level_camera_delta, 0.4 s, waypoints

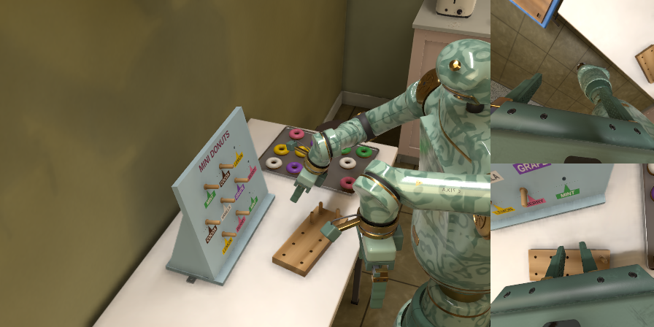R 109 1142 1380, -36 92 15, 38 0 92, 28. L 198 844 781, 0 100 0, -1 0 100, 110. Base. Camera 1279, -2 60 80, 100 4 0

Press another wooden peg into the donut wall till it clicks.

R547544500482500458500 L500500500 B500500500
